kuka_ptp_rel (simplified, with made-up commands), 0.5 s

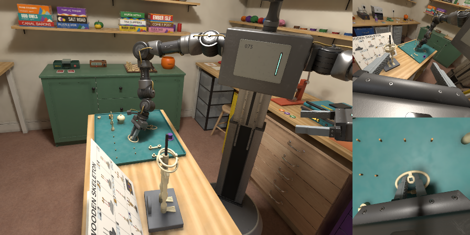R joints 46 78 -122 101 10 -35 -60, 296 -591 23, 41 -23 -89, -50 -87 -1, 20. L joints 85 56 -86 97 -31 52 -116, 526 183 467, -13 -95 -28, -99 13 0, 110. Torso joints 875. Base. Camera 1179 77 726, -81 -36 -45, -44 89 8

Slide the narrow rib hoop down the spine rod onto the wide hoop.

R: PTP_REL {A1 3.48, A2 3.32, A3 2.42, A4 5.33, A5 -5.85, A6 -2.19, A7 -0.15}
R: GRIP(10.4)
L: PTP_REL {A1 -0.01, A2 0.10, A3 0.02, A4 0.06, A5 0.01, A6 0.04, A7 -0.01}
